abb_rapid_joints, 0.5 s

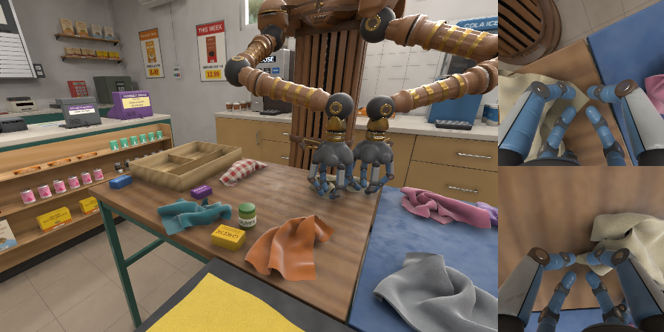R joints -5 69 -101 81 70 -76 -40, 530 235 30, 0 0 -100, -64 77 0, 33, tips 0 -26 179, 27 0 178, 0 26 178, -26 0 178. L joints 81 74 -129 130 51 -73 -7, 402 335 16, 0 0 -100, -37 93 0, 35, tips 0 28 177, 26 0 176, 0 -26 176, -26 0 177. Torso joints 435. Base. Camera 1256 401 391, -77 -53 -36, -56 83 -2
T_ROB_R: MoveAbsJ [-4.7,69.1,-101.3,81.2,70.4,-76.1,-39.6], vmax, fine, tool0;
T_ROB_R: g_MoveTo 32.6;
T_ROB_R: Set_thumb [0.0,-26.4,178.5];
T_ROB_R: Set_index [26.7,0.1,178.3];
T_ROB_R: Set_middle [-0.2,25.8,178.5];
T_ROB_R: Set_ring [-26.4,0.1,178.4];
T_ROB_L: MoveAbsJ [80.8,74.2,-129.0,129.8,51.1,-73.2,-7.3], vmax, fine, tool0;
T_ROB_L: g_MoveTo 34.5;
T_ROB_L: Set_thumb [0.0,28.3,176.9];
T_ROB_L: Set_index [26.2,0.3,176.4];
T_ROB_L: Set_middle [0.1,-25.8,176.2];
T_ROB_L: Set_ring [-26.1,0.0,176.6];
Set_torso [435.2];
Set_base [0.0,0.0,0.0];

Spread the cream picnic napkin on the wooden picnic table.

T_ROB_R: g_MoveTo 22.4;
T_ROB_R: Set_thumb [0.0,-21.0,178.8];
T_ROB_R: Set_index [22.5,0.1,178.5];
T_ROB_R: Set_middle [-0.2,21.4,178.7];
T_ROB_R: Set_ring [-20.9,0.0,178.6];
T_ROB_L: MoveAbsJ [80.6,73.9,-129.2,130.1,50.7,-73.5,-6.7], vmax, fine, tool0;
T_ROB_L: g_MoveTo 28.0;
T_ROB_L: Set_thumb [0.0,22.8,178.7];
T_ROB_L: Set_index [23.8,0.3,179.0];
T_ROB_L: Set_middle [0.1,-23.2,179.0];
T_ROB_L: Set_ring [-23.5,0.0,179.1];
Set_base [-0.1,0.2,0.0];
